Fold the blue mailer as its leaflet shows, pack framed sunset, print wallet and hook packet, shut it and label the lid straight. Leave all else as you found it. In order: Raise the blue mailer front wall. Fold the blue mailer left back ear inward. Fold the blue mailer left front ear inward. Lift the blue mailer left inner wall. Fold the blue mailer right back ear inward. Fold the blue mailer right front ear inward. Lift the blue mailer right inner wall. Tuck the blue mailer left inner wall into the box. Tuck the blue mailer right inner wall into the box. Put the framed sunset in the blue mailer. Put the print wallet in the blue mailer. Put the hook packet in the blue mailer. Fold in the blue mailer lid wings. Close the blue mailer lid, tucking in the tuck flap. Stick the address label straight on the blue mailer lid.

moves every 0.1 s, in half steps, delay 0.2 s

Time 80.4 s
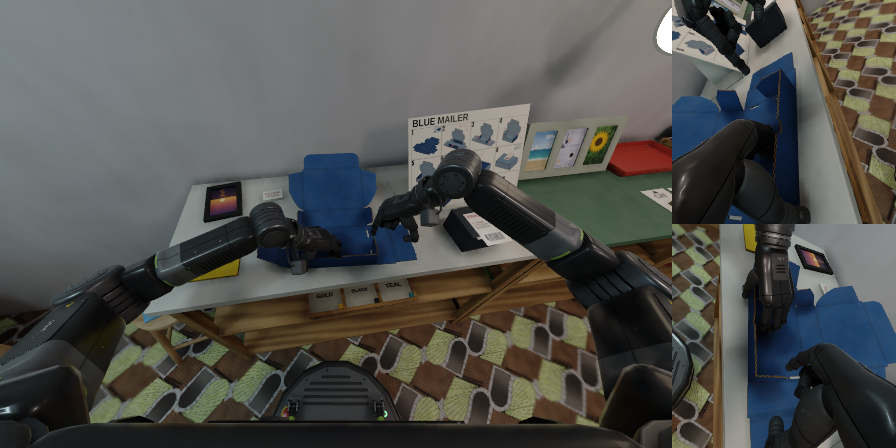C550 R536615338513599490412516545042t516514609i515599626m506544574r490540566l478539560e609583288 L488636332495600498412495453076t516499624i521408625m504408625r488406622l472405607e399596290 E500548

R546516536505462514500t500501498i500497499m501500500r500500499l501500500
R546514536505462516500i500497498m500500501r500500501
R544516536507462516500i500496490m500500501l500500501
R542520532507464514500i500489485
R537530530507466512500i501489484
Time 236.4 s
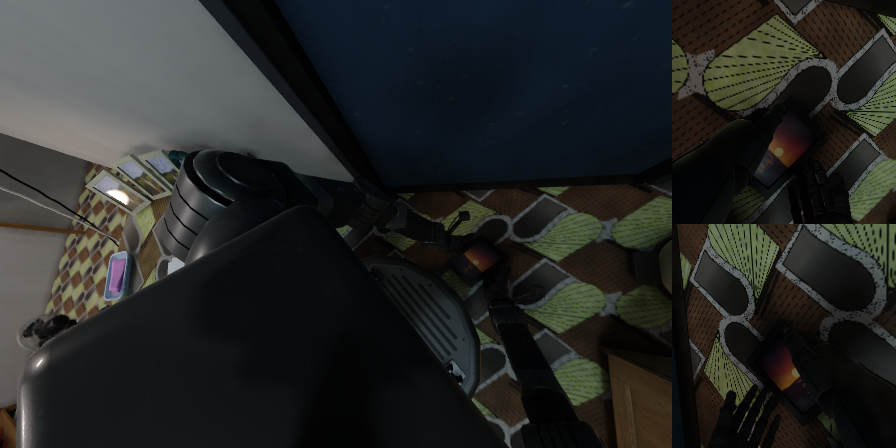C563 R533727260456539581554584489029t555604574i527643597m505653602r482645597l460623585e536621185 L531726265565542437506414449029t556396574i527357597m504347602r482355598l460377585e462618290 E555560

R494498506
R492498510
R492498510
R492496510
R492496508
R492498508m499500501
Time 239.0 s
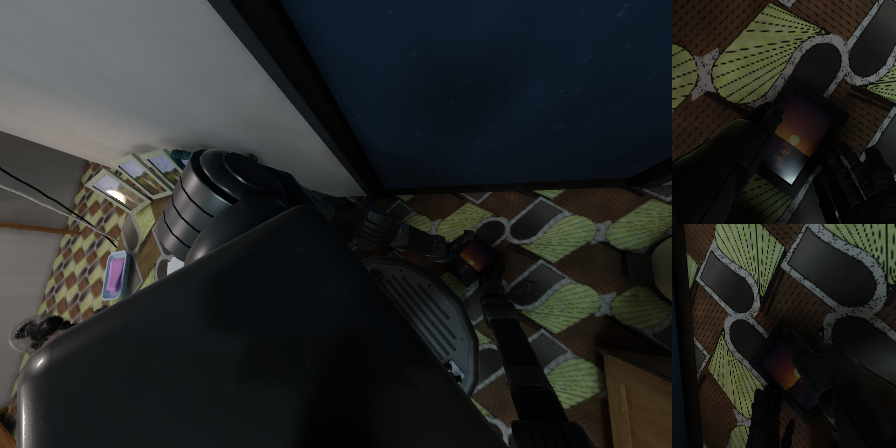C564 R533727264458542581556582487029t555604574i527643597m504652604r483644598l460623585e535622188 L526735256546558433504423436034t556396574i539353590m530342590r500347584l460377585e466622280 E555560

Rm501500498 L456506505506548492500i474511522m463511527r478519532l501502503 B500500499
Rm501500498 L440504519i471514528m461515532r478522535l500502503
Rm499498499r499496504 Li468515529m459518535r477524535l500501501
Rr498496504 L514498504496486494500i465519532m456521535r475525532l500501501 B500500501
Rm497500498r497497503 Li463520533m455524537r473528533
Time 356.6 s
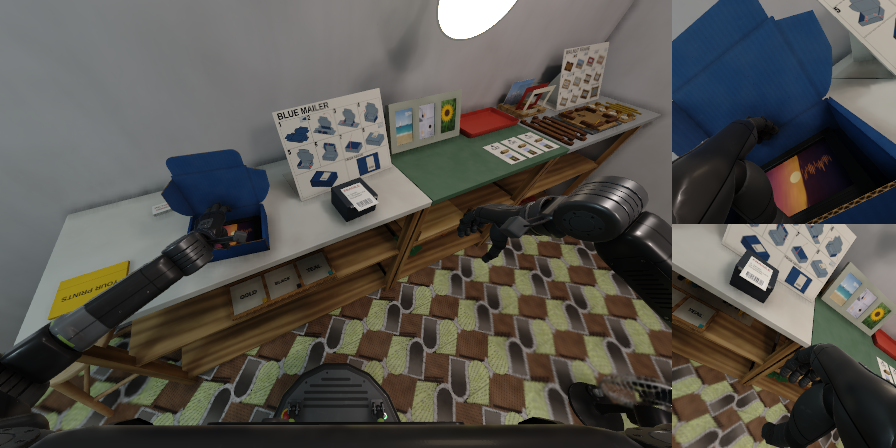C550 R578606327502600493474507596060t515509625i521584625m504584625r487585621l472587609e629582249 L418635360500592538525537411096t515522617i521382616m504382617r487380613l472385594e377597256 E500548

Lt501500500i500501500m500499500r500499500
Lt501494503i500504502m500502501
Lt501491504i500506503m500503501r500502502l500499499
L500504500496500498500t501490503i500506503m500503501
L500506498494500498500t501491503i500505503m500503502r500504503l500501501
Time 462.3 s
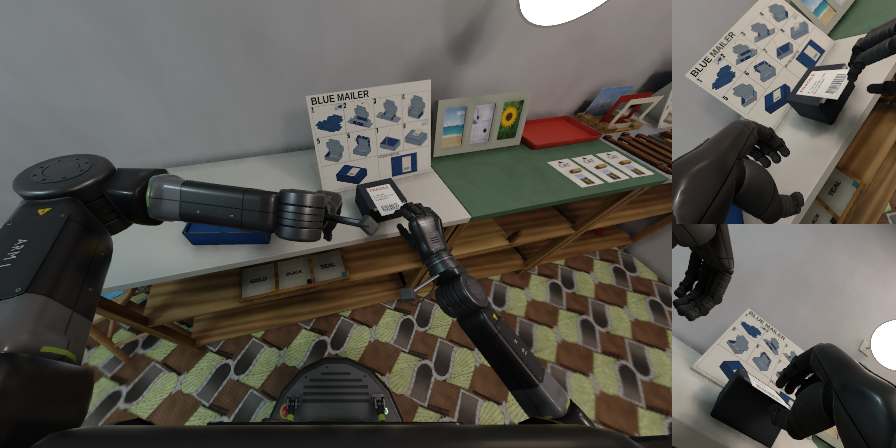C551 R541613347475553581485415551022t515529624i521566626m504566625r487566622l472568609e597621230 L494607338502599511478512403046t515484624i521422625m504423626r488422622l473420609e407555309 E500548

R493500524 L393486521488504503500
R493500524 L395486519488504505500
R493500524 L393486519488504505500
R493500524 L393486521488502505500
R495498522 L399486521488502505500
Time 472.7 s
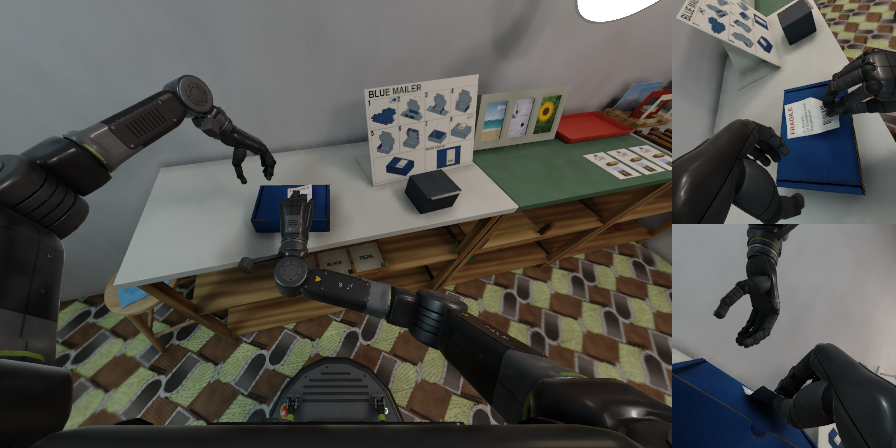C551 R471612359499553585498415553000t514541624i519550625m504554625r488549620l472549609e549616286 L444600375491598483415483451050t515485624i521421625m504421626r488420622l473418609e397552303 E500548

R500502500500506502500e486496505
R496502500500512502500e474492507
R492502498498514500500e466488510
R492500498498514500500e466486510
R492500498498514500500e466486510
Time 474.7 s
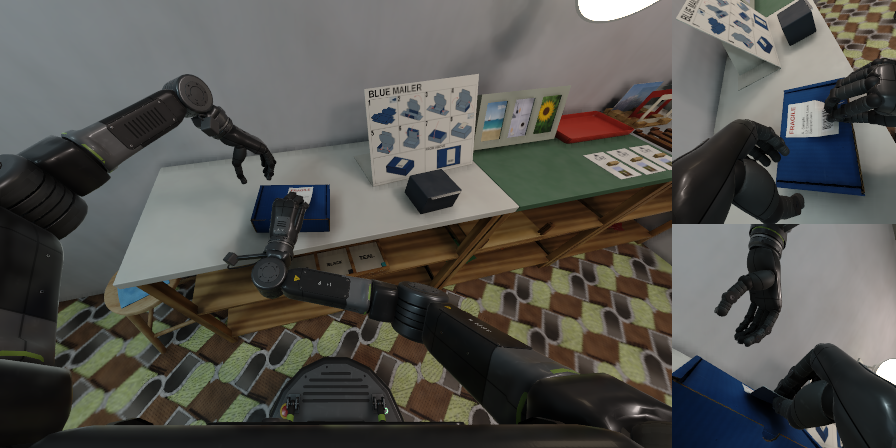C551 R469612359511553584506415553000t514541624i520550625m504553625r488549620l472549609e540612288 L444600374491598483415483451050t515485624i521421625m504421626r488420622l473418609e397552302 E500548

Re504490510 L568516497
R504496500 L592522496
R506496500500498500500e509484518 L590524496
L578538496
L562552497500500500500
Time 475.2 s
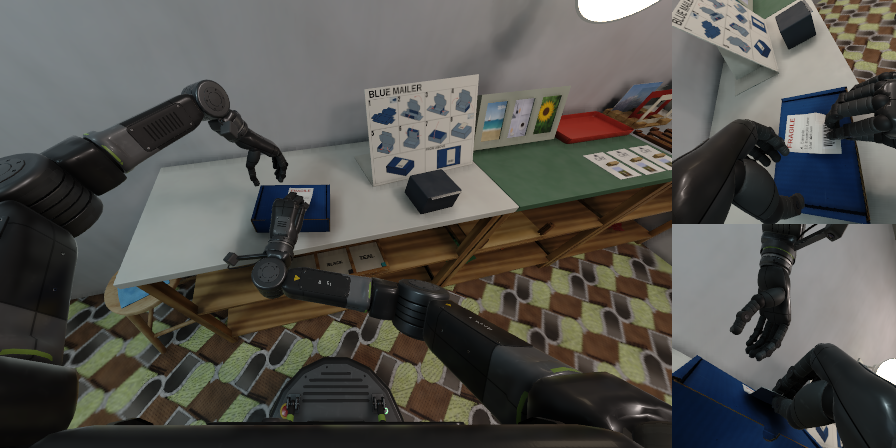C551 R469612359511553584506415552000t515541624i522550626m504553624r488549620l472549609e540611289 L454603375491598483414483451050t515485624i521421625m504421626r488420622l473418609e402553305 E500548

L536550496
L516536497e510512504
L504526498
Rt501511496i499491496m500497498 L502524498
Rt500504499i500497499m500499500 L500518496
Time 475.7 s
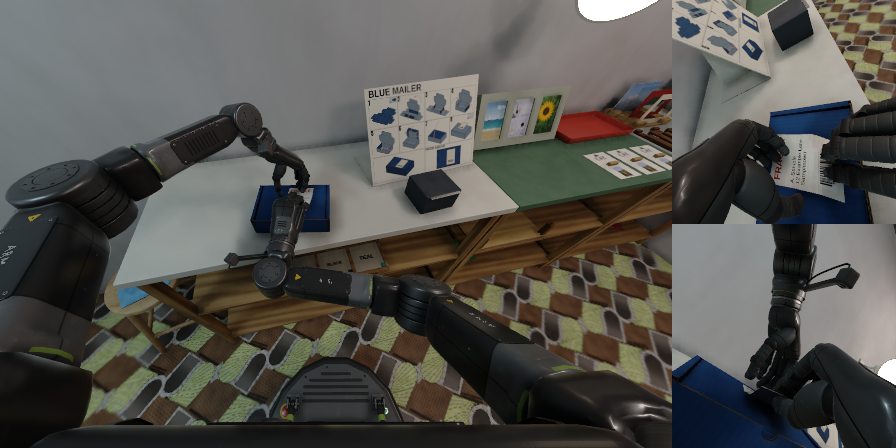C551 R469612359510553584506415553000t515541624i522551626m504553624r488549620l472549609e541610290 L467613375490598482415483451050t515485624i521421625m504421626r488420622l473418609e408558309 E500548

Rt500499500i500501500m500501500r500501500 L498516496m500497501
Rt500499500m500502500r500502500l500502500 Lm500495501
Rt500498500i499501500m500503500r500503500l500503500
R502498500t500497500i500502500m500503500r500503500l500504500 Lm499494502r500499500
Rt500494500i500507500m500506501r500507501l500507500 Lm499493502
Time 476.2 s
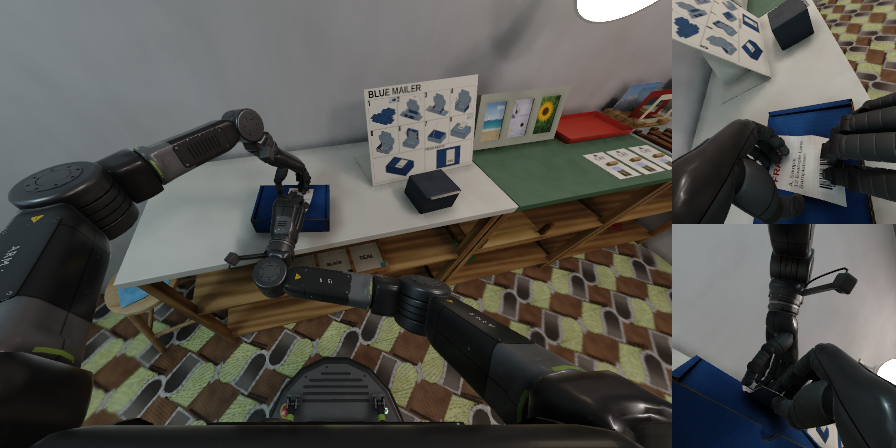C551 R469612359510553584506415553000t516540624i522552626m504554624r488549620l473549609e541610291 L467615376492598484414485451048t515485624i521421625m504424624r488421622l473418609e408558309 E500548

Rt500486500i500511500m500511501r500509501l500515500
Rt499484500i500514501r499513501 Lm499492502
Rt499486499i500509499m500506500r499510501l500508500 Lm499491503
Rt499491499r500507501l500506500
Rm500501500 Lm499490503
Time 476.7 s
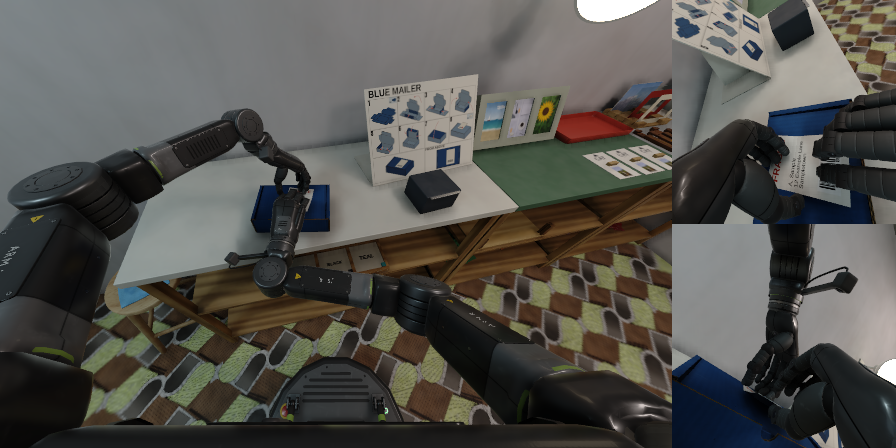C551 R469612360510553584506415553022t516527624i521563626m504565625r488561621l472564609e541610291 L467615376492598484414485451048t515485624i521421625m504424624r488420621l473418609e408558309 E500548

Rt498497500 Lm499489503
Rt498498500
Rt498499501 Lm499488503r499499500
Rt498500501 Li499499500m499487503
Rt498501501
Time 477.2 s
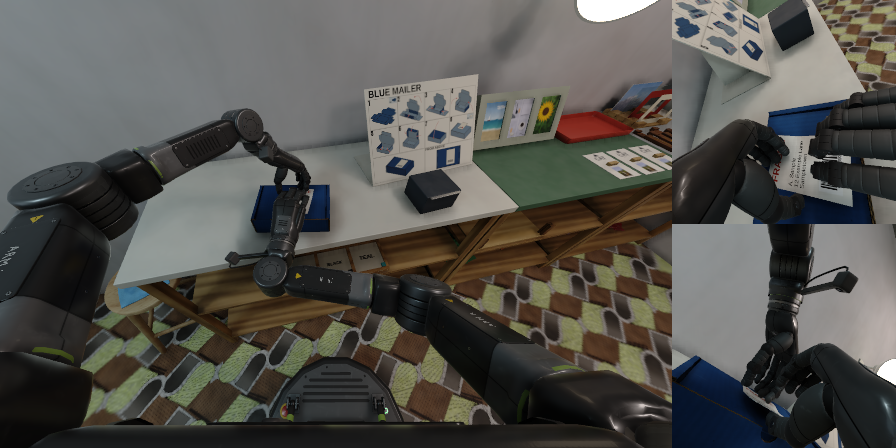C551 R469612360510553584506415552032t515520623i522567625m504567625r488567622l472570609e541610291 L467615376492598484414485451048t515485624i521421625m504424624r488420621l473418609e408558309 E500548

Rt500503500 Lm499487504
Rt501505500 Lm499486504r500500501
Rt501505500
R504500504 Li501501500m499485504r501501500
hold
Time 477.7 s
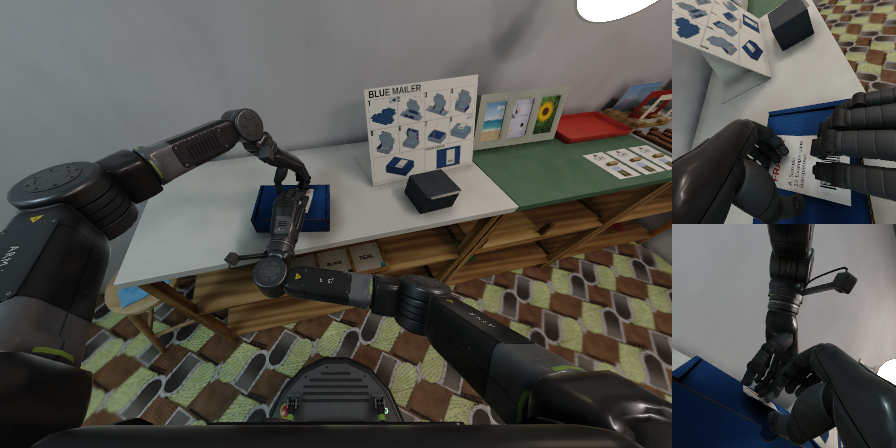C551 R469612359510553584506415553028t514524624i522567625m504567625r488567622l472570609e541610291 L467615376492598484414485451049t515486624i520420625m504423625r487419622l473418609e408558309 E500548

Lm499485503
Lm499484503
hold
Lm499483503
Rt500505500i499497500m500495500r500495500l500495500
hold
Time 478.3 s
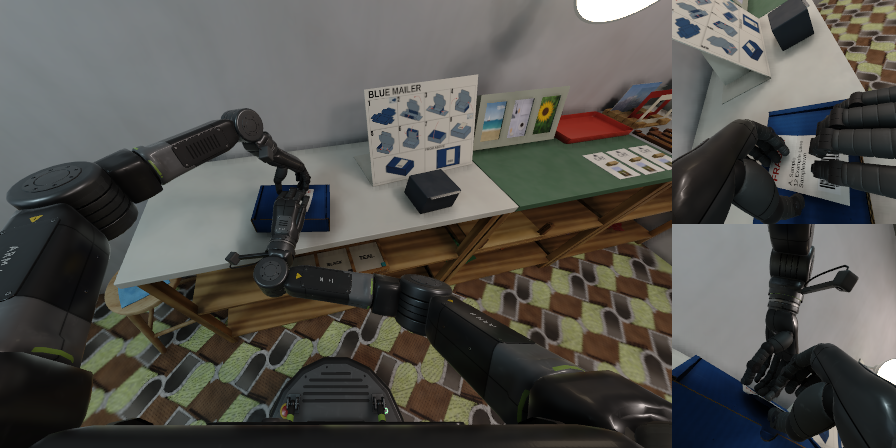C551 R469612360510553584506415553026t515526624i522567625m504567625r488567622l472570609e541610291 L467615376492598484414485451049t515486624i521421625m504422625r488420622l473418609e408558309 E500548

Rt500505500i500497501m500495500r500495500l500495500 Lm500482503
Rt500504500i500497500m500495500r500495500l500495500
Rt500504500i500496500m500495500r500495500l500495500
Rt500504500i500495500m500495500r500495500l500495500 Lm499481503
Rt500504500i500496500m500495500r500495500l500495500
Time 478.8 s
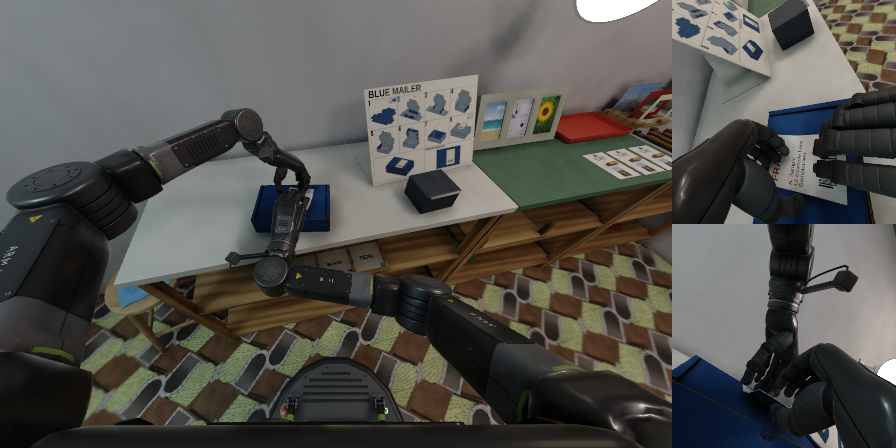C551 R469612360510553584506415553015t515532624i521564625m504561625r488561622l472564609e541610291 L467614376492598484414485451049t515486624i521421625m504422625r488420622l473418609e408558309 E500548

Rt500504500i500495500m500495500r500495500l500495500
Rt500505500i500495500m500495500r500495500l500495500 Lm499481503
Rt500505500i500495500m500496500r500496500l501496500 Lm499480503
Rt500505500i500494500
Rt500503499i500499499r500497500l500496500
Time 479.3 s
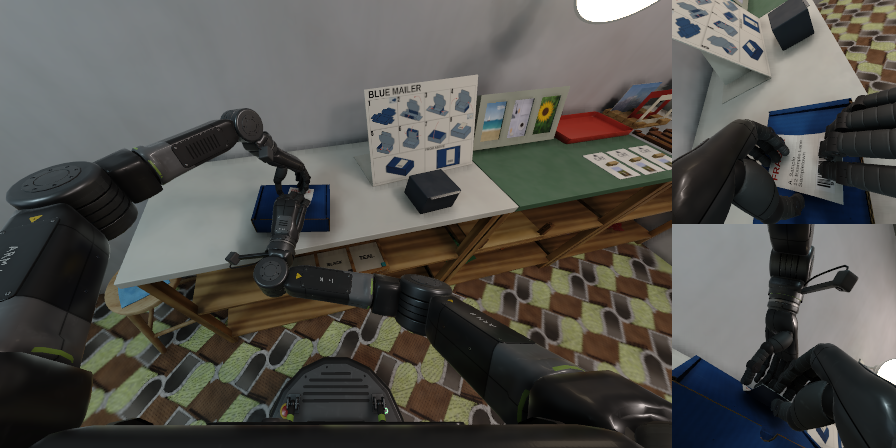C551 R469612360510553584506415553002t515538625i521557626m504553626r488553622l472556609e541610291 L467614376492598484414485451049t515486624i521421625m504422625r488420622l473418609e408558309 E500548

Rt501508497i500497498m501496498r500496500l500496500 Lm499480503
R502500502t501513494i500495497m501495497
Rt501515494m501494497 Lm499479503
Rt501514495i499495498m500494497
hold
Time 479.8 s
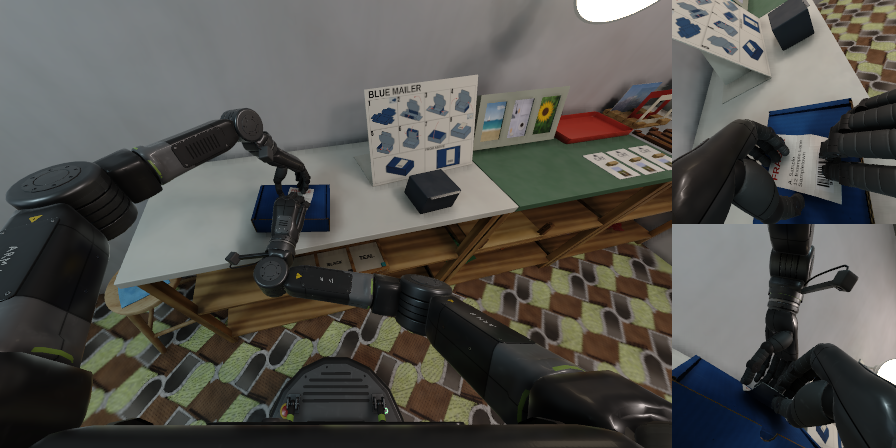C551 R469612360510553584506415553000t515540624i521553625m504553626r488548622l472550609e541610292 L467614376492598484414485451049t515486624i521421625m504422625r488420622l473418609e408558309 E500548

hold
hold
R506500500500496502500e512494507 Lm499479502
R508500500500494502500t502512495e521492511 Lm499478502
R510500500500492500500
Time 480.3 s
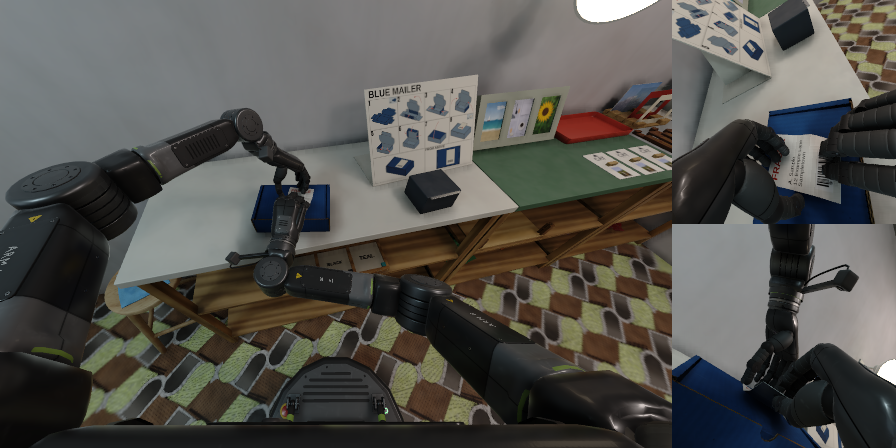C551 R469612360510553584506415553000t515542624i521553624m504553626r488548622l473550609e541610292 L467614376492598484414485450049t515486624i521421625m504421625r488420622l473418609e408558309 E500548

R512498499500492500500
R502498502500500500500 L502500502500500500500
hold
Lm499484502
Lm499492501
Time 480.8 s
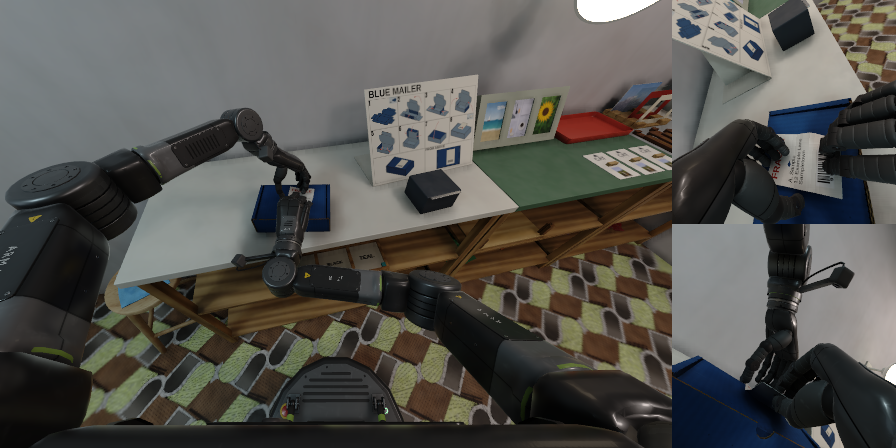C551 R470612360506553585503415553000t515542624i521553624m504552626r488547622l473550609e545609293 L467614376492599485414485450052t515486624i521421625m504417626r488420622l473418609e408558309 E500548

Lm499496501
Lm499499501
L500508496m499501501
Lm500503501
Lm500505500
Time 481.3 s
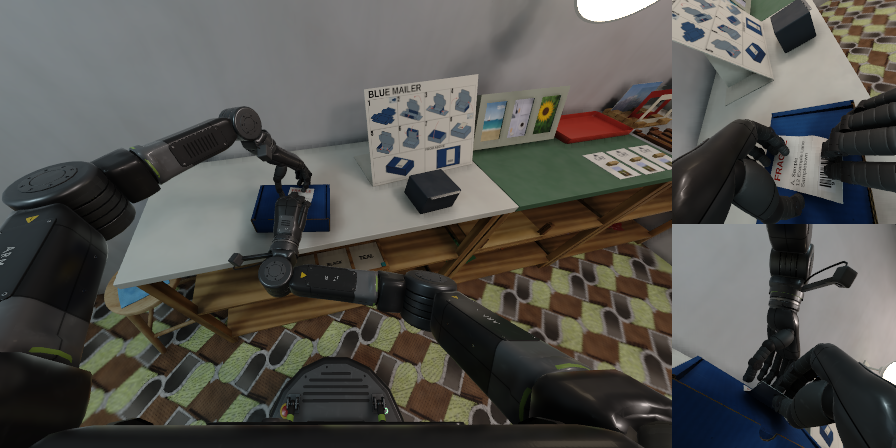C551 R469612360507553585504415553000t515542624i521553624m504552626r488547622l473550609e544609293 L467613376493599485414487450056t515486624i521421625m503408627r488420622l473418609e407558309 E500548

Lm500507500
Rt501511496m501493497 Lm500509500
Lm500511499
R502498498500498500500t501513495i500494498 L496504496m501510499
R502498498500496500500t501516493i500492497m500492496 L488492497m501507499
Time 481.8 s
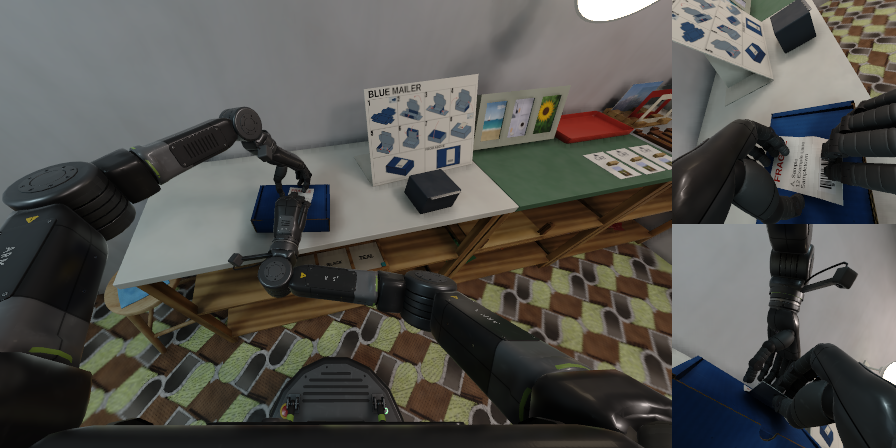C551 R469612360507553585504415553000t515542624i521553624m504552626r488547622l473550609e544609292 L467614376493599485414487450054t515486624i521421625m503413627r488420622l473418609e407558308 E500548

Rt501517493r500499499 L476478495498500504500m501504499
Rr499500500 L460476496498500502500m500501499
L448488494496500502500m500498500
L442500495496500502500
L440502495496500504500m500498500
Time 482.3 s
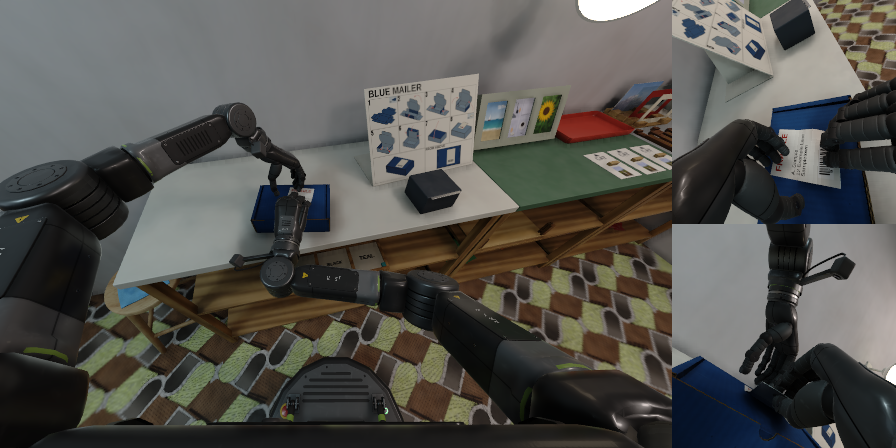C551 R469612359506553585503415553000t515542624i521552625m503552626r488547622l473550609e545609292 L463611375491598484414484451048t515486624i521421625m504424625r488420622l473418609e405557307 E500548

L442502495
L444502495498500502500e477496489
L462508496
L482514497
R502488506500504502500e492488510 L498522496
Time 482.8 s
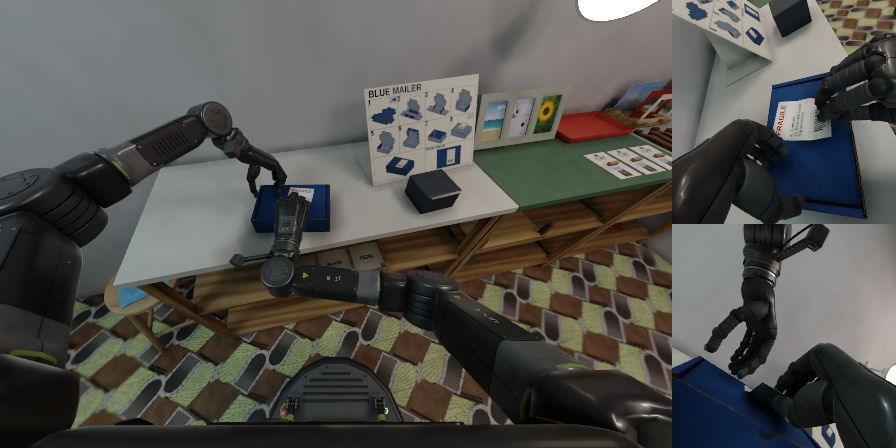C551 R469612359506553585503415553000t515542624i521552625m503552626r487548622l473550609e545609292 L448612373490598481415482451050t515486624i521421625m504421625r488420622l473418609e399557303 E500548

R503478518500508502500e485472525 L502522498500500502500
R503470526e488460535 L502518498
R505472530500504500500e496456536 Lm499497501
R508476534e501466528 Lm499496502r500498501
R508478538e501476520 Li500499500r500497501
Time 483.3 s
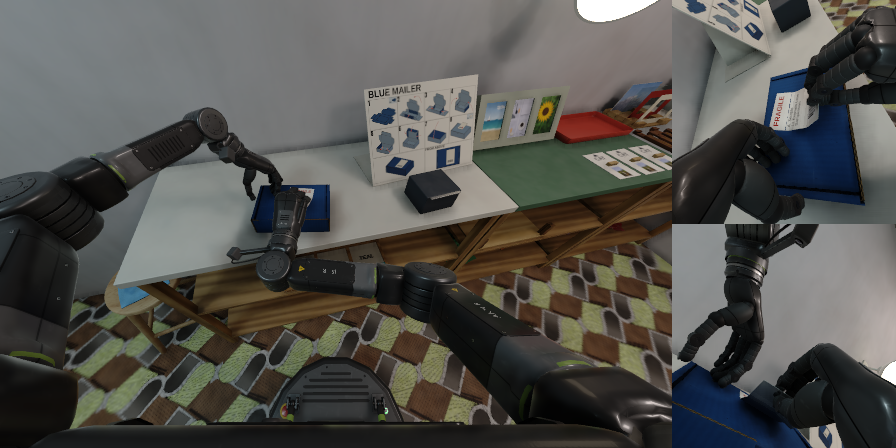C551 R469609362508553585506415553000t515542623i521553625m503552626r487548622l473550609e543604297 L446615374490598482415482451048t515486624i521421625m504423624r488422621l473418609e398558303 E500548

R508480536e501482514 Lm499495502
R506482534e501476516 Lm499494503r499496501
R505488524e501478514 Li500498501m499493503r499495501
hold
Lm499492503r499495501
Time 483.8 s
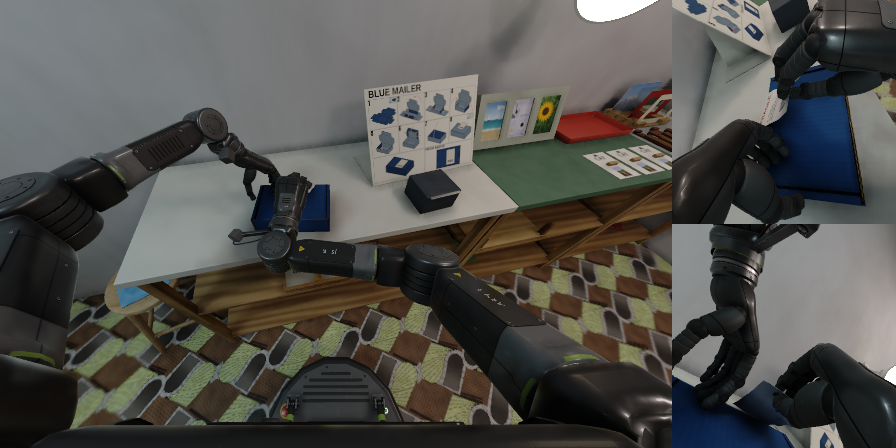C551 R470604371509553584506415553000t515542623i521553625m503552626r487548622l473550609e543598302 L446615374490598483415483451048t515486624i521422625m504424624r488422621l473418609e398558303 E500548

R502498500 L498516496m499491503r500495501
Li500498500r500495500
R504494498500498500500 L498512496m499491503r500495500
R506484494500492500500 L500500498m499490503r500495500
R507480488500488500500t502515494r501500500 L500488498
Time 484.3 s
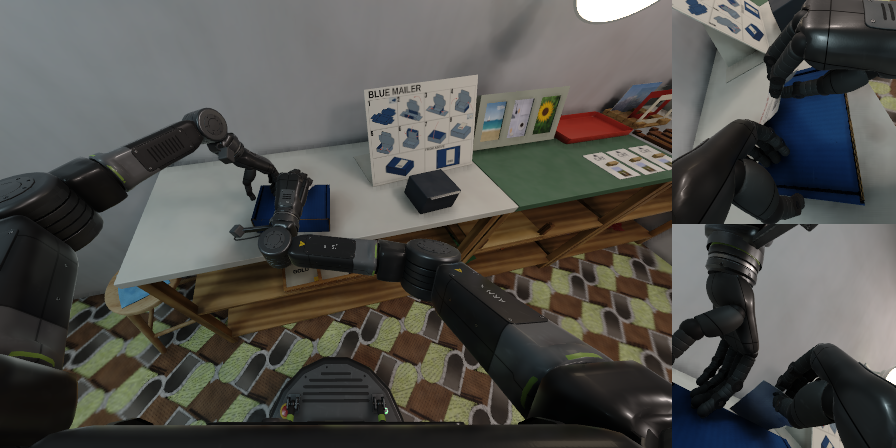C551 R470603372509553584506415553000t515542623i521553625m503552626r487548622l473550609e543596303 L446615374490598483415483451049t515486624i521421626m504423625r487420622l473418609e397558303 E500548

R507486478500484500500 L502478498i500501499m499490502r500500501
R507502472500488500500 L504476498r500503500
R503514470 L504480496i500501500m500501499r500504500
R501522472 Lm501507498
R499526474
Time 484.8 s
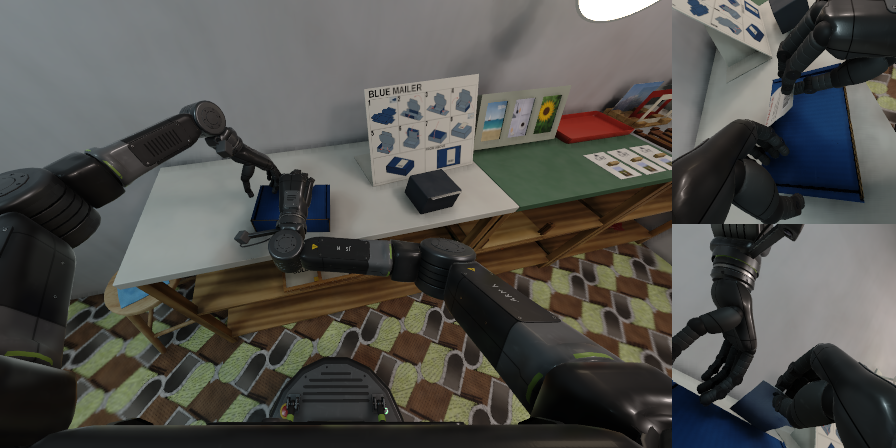C551 R472602367501553585500415553000t515542623i521553625m503551626r488548622l473550609e550596303 L446611373489598481415481451054t515486624i521421625m503413627r487418622l473418609e398557302 E500548

R501528478 L512500499m500505499
R501528480 L540502500m500502500
R501528478e500510492 L564502501
R501528478 L576502501500500500500
R501522480 L574502501
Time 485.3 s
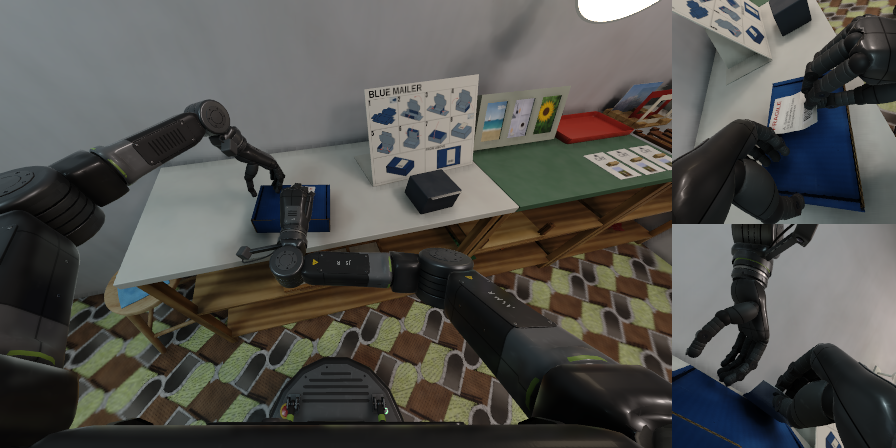C551 R472608362501553585500415553000t515542623i521553625m503551626r488548622l473550609e551600300 L450611374489598481415481451050t515486624i521421626m504421625r487420622l473418609e399557303 E500548

R501514488 L572504501e543498520
L560502499
Rt501515494i499491496m501492495 L534500498
hold
L502498498
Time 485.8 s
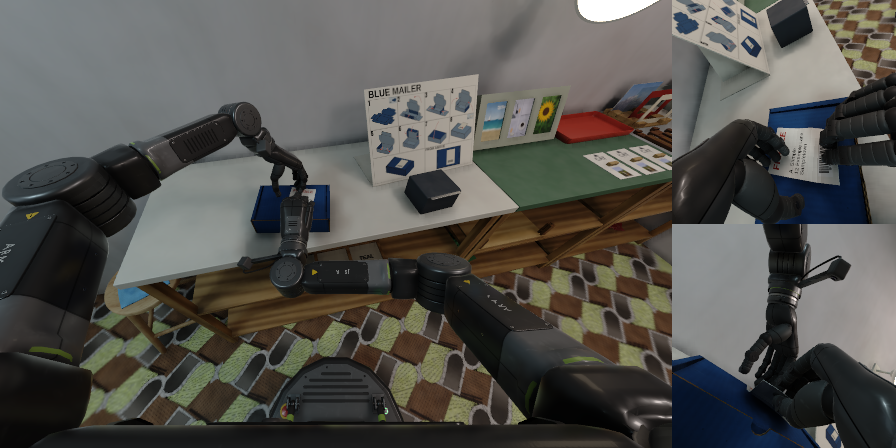C551 R471613359501553585500415553000t515542623i521553625m503551625r488548622l473550609e550602299 L466613375489598481415481451050t515486624i521421626m504421625r487420622l473418609e408557309 E500548

hold
hold
hold
R502496498
R502496496
hold
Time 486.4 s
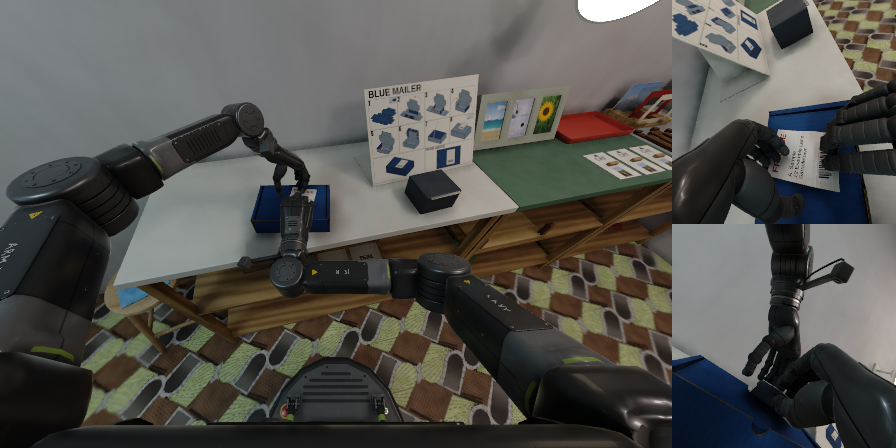C551 R471613359501553585500415553000t515542623i521553625m503551625r488548622l473550609e550602299 L466613375489598481415481451050t515486624i521421626m504421625r487420622l473418609e409557309 E500548

hold
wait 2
L502500498
L502502498
L502504498
L502502498
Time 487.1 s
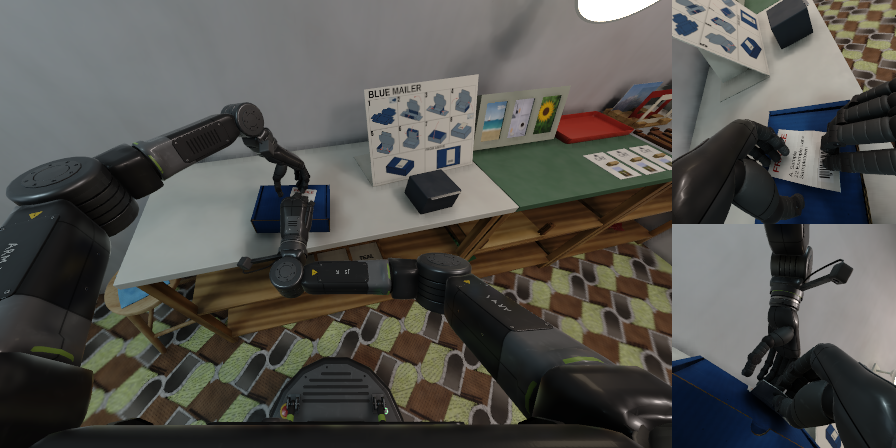C551 R471612359501553585500415553000t515542623i521553625m503551625r488548622l473550609e550602298 L466613375489598481415481451050t515486624i521421626m504421625r487420622l473418609e409557309 E500548

L502502498
L502502498
hold
hold
L502498498
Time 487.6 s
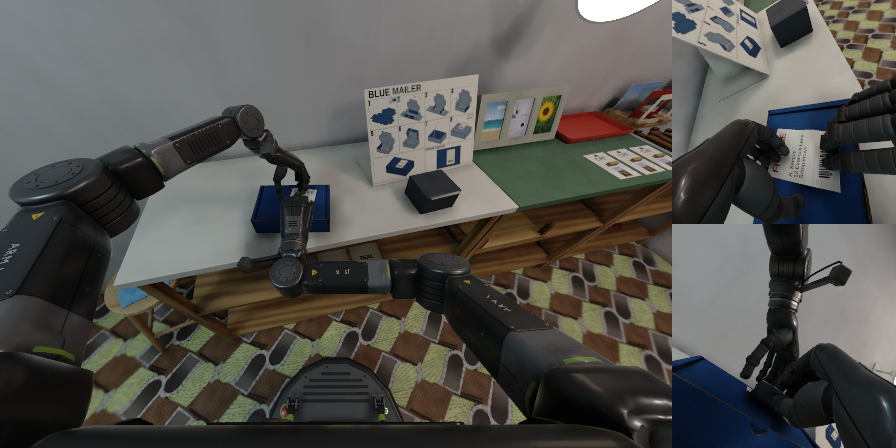C551 R471612359501553585500415553000t515542623i521553625m503551625r488548622l473550609e550602299 L466614375489598481415481451050t515486624i521421626m504421625r487420622l473418609e409557309 E500548

Lm500499500
hold
hold
hold
Rt500515494
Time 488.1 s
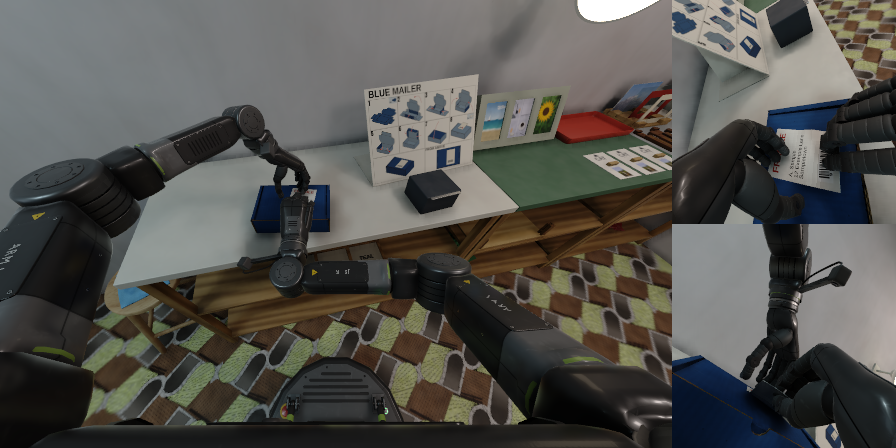C551 R471612359501553585500415553000t515542623i521553625m503551625r488548622l473550609e550602299 L466614375489598481415481451050t515486624i521421626m504421625r487420622l473418609e409557309 E500548

L500496498
L500494498
R502498498500498500500 L500492498m500498501
R502498500500496500500 Lm500499500
R504498500500492500500 Lm500501500
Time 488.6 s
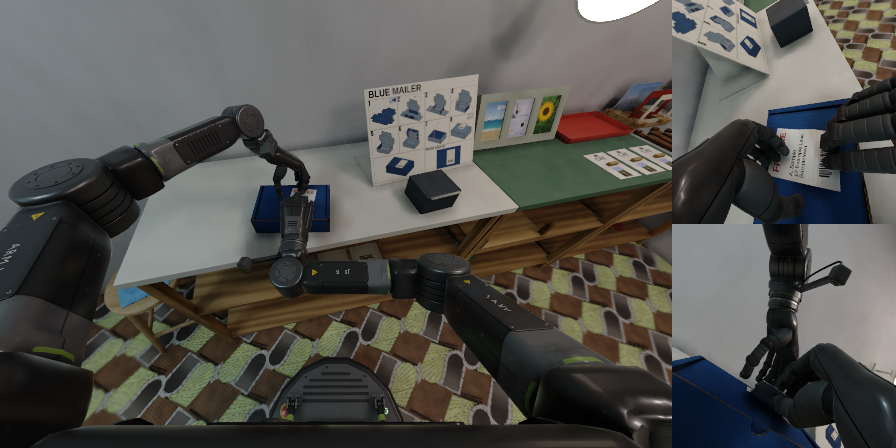C551 R471612359501553585500415553000t515542623i521553625m503551625r488548622l473550609e550602299 L466614375489598481415481451050t515486624i521421626m504420625r487420622l473418609e409557309 E500548

R504496502500490500500 Lm500501500
R504498502500490500500
R504498502502490502500
R504498500502492502500
R502496500500494500500
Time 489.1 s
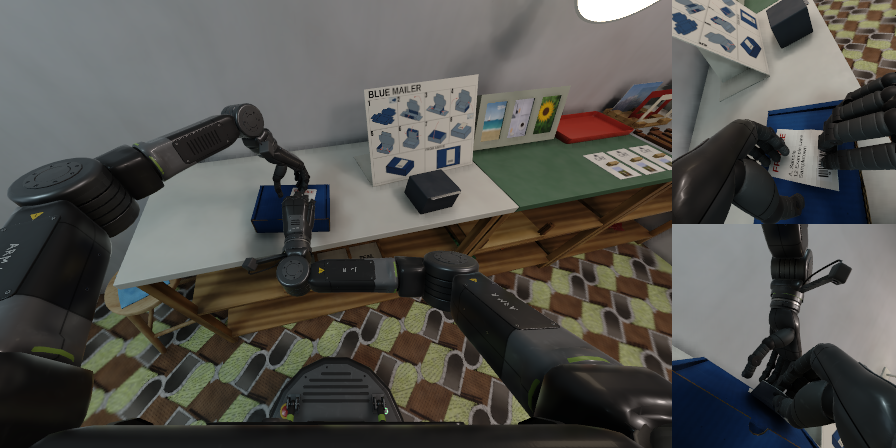C551 R471612360495553584496415553000t515542624i521553625m503551625r488548622l473550609e554602299 L466613375489598481415481451050t515486624i521421626m504421626r487420622l473418609e409557309 E500548

hold
Ri499490496m501494497
hold
hold
L492492498
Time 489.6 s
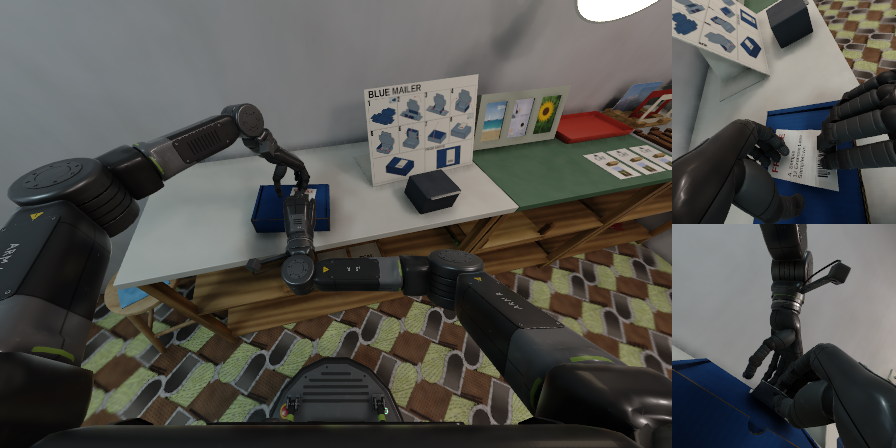C551 R471612360492553584495415553000t515542623i521553625m504551625r488548622l473550609e556601300 L466613375489598481415481451050t515486624i521421626m504421626r487420622l473418609e409557309 E500548

L478486497
L464488498
L456496496
L452502496
L450504496502498498500
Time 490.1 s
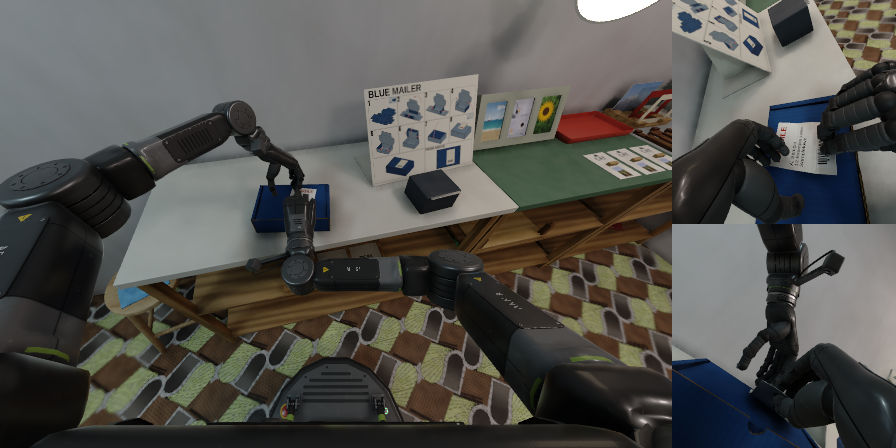C551 R471612360492553584495415553000t515542623i521553625m504551625r488548622l473550609e556601300 L461612375489598481415481451050t515486624i521421626m504421626r487420622l473418609e406557308 E500548

L450504498
L452504498
L460510498
L468520497
R502492504 L482520497
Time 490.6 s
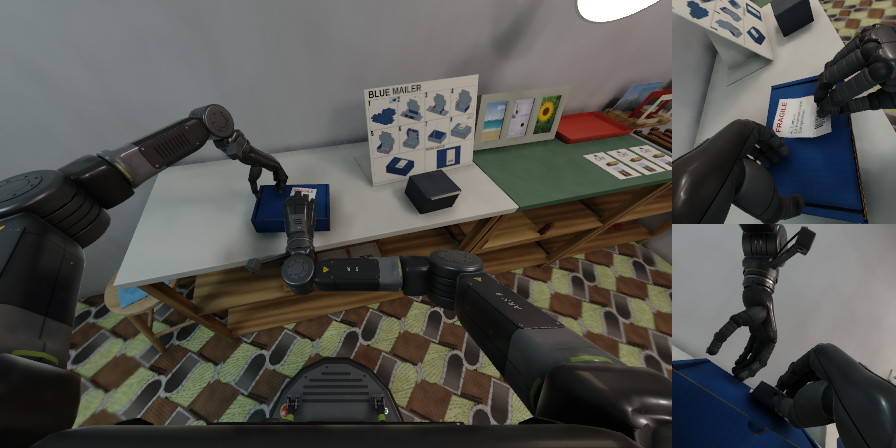C551 R471612360492553584495415553000t515542623i521553625m504551625r488548622l473550609e556601300 L449613374490598482415483450050t515486624i521421626m504421626r487420622l473418609e399558304 E500548

R504482510
R505476516
R503476518 L494512498
R503476518
R503476516 Lm499500501
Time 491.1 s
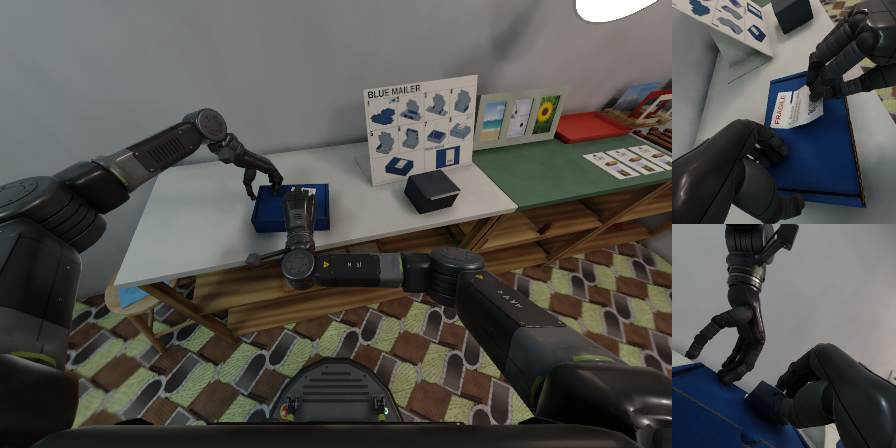C551 R471609362492553584495415553000t515542623i521553625m504551625r488548622l473550609e556600301 L446615375492598483415484450050t515486624i521421626m505420624r487420622l473418609e397560303 E500548

R503474516e503482512
R503474516 Lm498500502r500499500
R503474516
R503476516
R502474510
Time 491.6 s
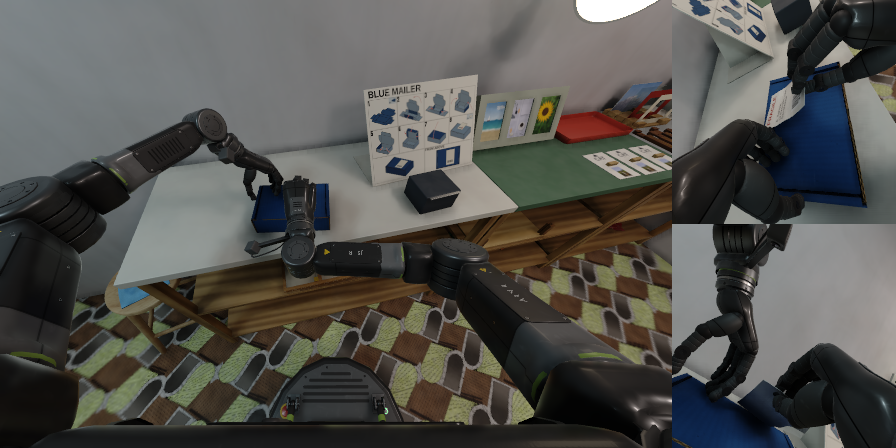C551 R472604367492553584495415553000t515542623i521553625m504551625r488548622l473550609e556597303 L446615375492598483415484450050t515486624i521421626m504421624r487421622l473418609e397560303 E500548

R502472506 Lm499499502
R500476502502498504500i499489495m501494497
R498486502500494508500 Lm499498502
R498494502501492512500
R500496502501492512500
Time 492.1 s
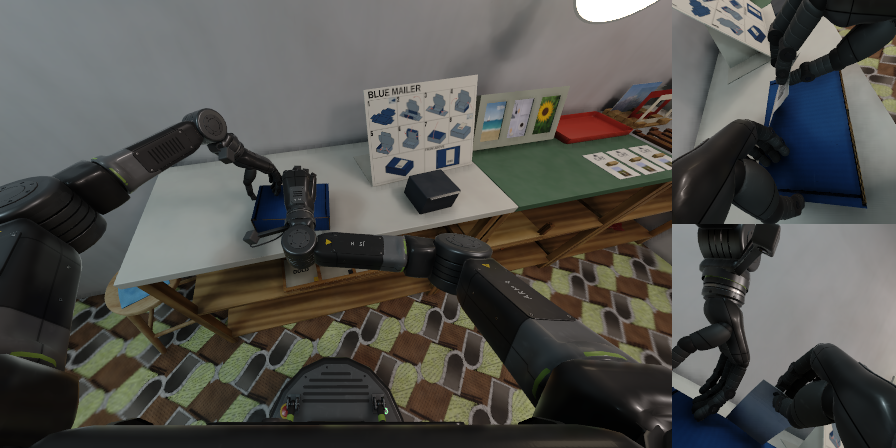C551 R472598369491553585496415552000t515542624i520553625m504551625r488548622l473550609e556594305 L446615375492598483415484450049t515486624i521421626m504421625r487420622l473418609e397560303 E500548

R500496502500494508500
hold
Lm499497502
hold
hold
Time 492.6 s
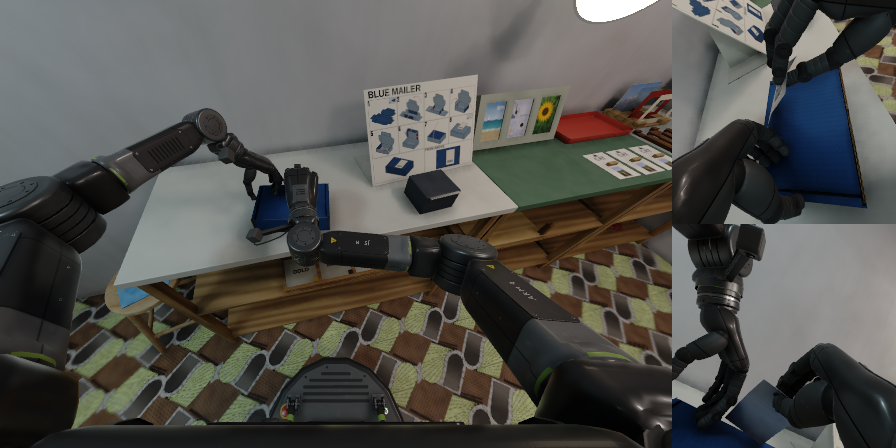C551 R471598369483552584498415553000t515542624i520553625m504551625r488548622l473550609e559595304 L446615375492598483415484450050t515486624i521421626m504421625r487420622l473418609e397560303 E500548

hold
Rt499514495
hold
R500500500 Lm498497503
Lm498496503
hold
R500498500
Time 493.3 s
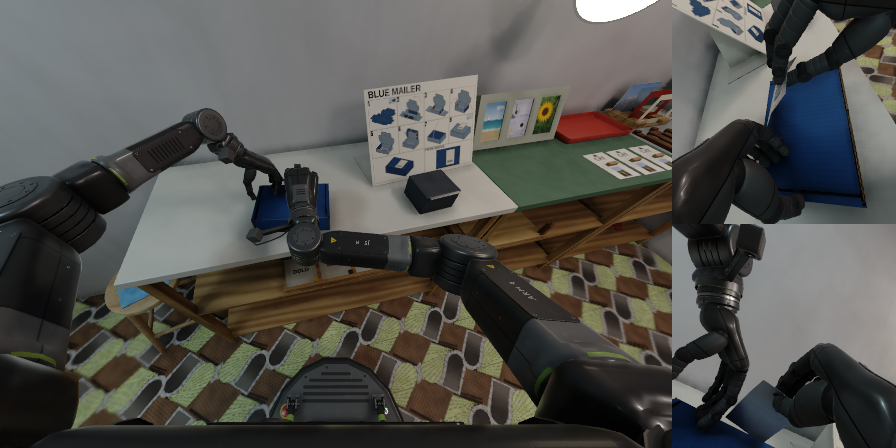C551 R471598369483552584498415553000t515542624i520553625m504551625r488548622l473550609e558595304 L446615375492598483415484450050t515486624i521421626m504421625r487420622l473418609e397560303 E500548

Lm499496502
R500498500500500498500
R498500500500502490500e496488508
R496500502499502484500 Lm499495501
R496500502499502480500
R496506502499502482500
R498516500
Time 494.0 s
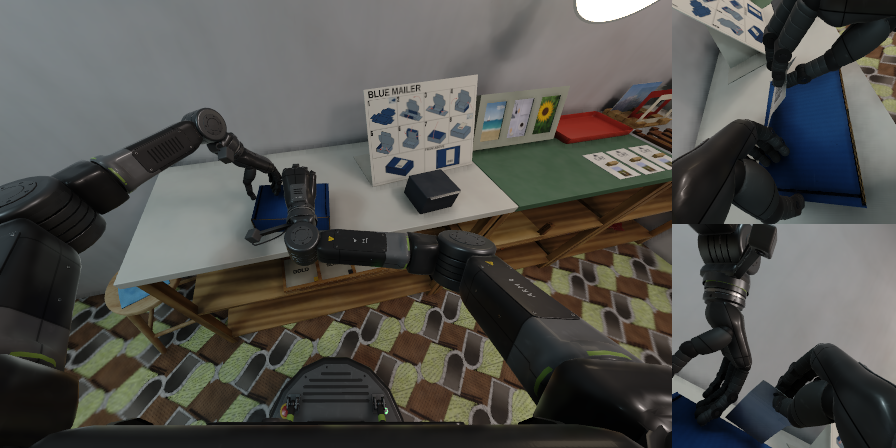C551 R471598370488553584493415553000t515542624i520553625m504551625r488548622l473550609e558593306 L446615375492598483415484450050t515486624i521421626m504421625r487420622l473418609e397560303 E500548

R500526498
R502530490500500500500
R501528482
R501526478
R501526478
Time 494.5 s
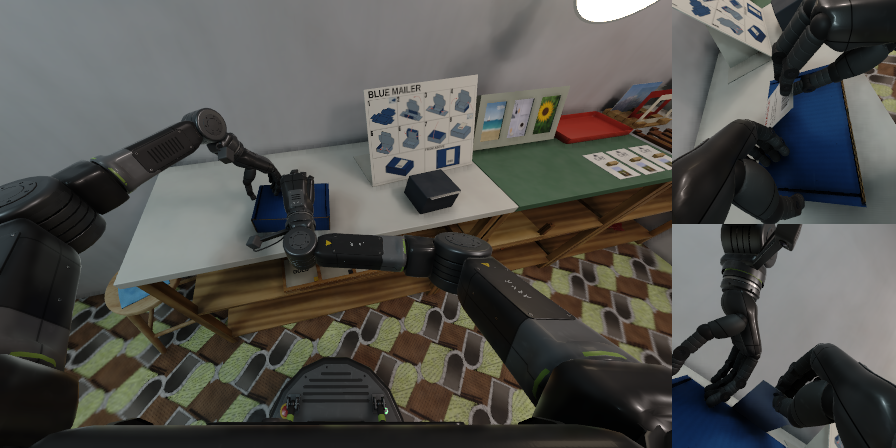C551 R471603369492554584488416553000t515542624i520553625m504551625r488548622l473550609e556594305 L446615374492598483415484450050t515486624i521421626m504420625r487420622l473418609e397560303 E500548

R501526480e502510492
R501528480e500510494
R501528480 Lm498496503e502496502
R501524482 L498506498
R502512490 L500490498498496504500
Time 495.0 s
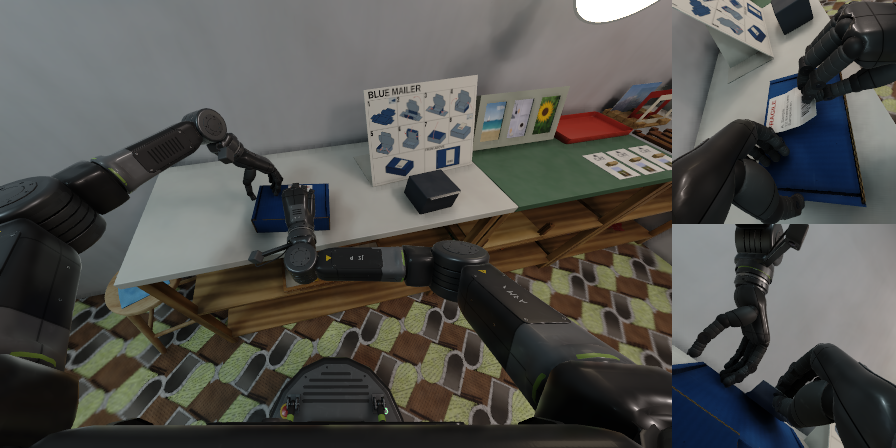C551 R471610364492554584488416553000t515542624i520553625m504551625r488548622l473550609e557597303 L446615375492598483415484450050t515486624i521421626m504420625r487420622l473418609e397560303 E500548

Rt500515494i500490496m500494497 L510482500
L528482501498496502500m499497501
L548488502m501502499
L554494500m502503498
L554496500m501503498
